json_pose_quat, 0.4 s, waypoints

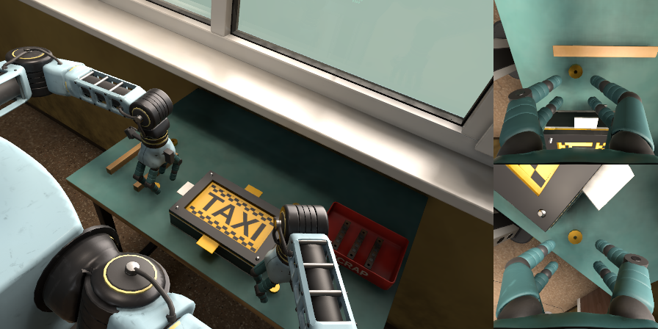R 327 -358 51, -1 0 -100, 71 -70 -1, 56, tips 19 -36 131, 19 36 131, -19 36 131, -19 -36 131. L 391 31 53, 0 0 -100, 100 1 0, 39, tips 19 28 131, 19 -27 131, -19 -28 131, -19 28 131. Base. Camera -11 -420 731, 62 32 -72, 55 -83 10
{"right": {"position": [0.327, -0.358, 0.051], "rotation": [0.002, -0.922, -0.386, 0.003], "gripper": 0.056, "thumb": [0.019, -0.036, 0.131], "index": [0.019, 0.036, 0.131], "middle": [-0.019, 0.036, 0.131], "ring": [-0.019, -0.036, 0.131]}, "left": {"position": [0.391, 0.031, 0.053], "rotation": [0.002, -0.704, -0.711, 0.001], "gripper": 0.039, "thumb": [0.019, 0.028, 0.131], "index": [0.019, -0.027, 0.131], "middle": [-0.019, -0.028, 0.131], "ring": [-0.019, 0.028, 0.131]}, "base": [0.000, 0.000, 0.000]}

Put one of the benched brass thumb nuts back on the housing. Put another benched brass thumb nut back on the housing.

{"right": {"position": [0.327, -0.357, 0.036], "rotation": [-0.001, -0.922, -0.386, 0.000], "gripper": 0.046, "thumb": [0.019, -0.031, 0.131], "index": [0.019, 0.031, 0.131], "middle": [-0.019, 0.031, 0.132], "ring": [-0.019, -0.031, 0.132]}, "left": {"position": [0.390, 0.032, 0.036], "rotation": [0.002, -0.704, -0.710, 0.001], "gripper": 0.040, "index": [0.019, -0.028, 0.131]}}
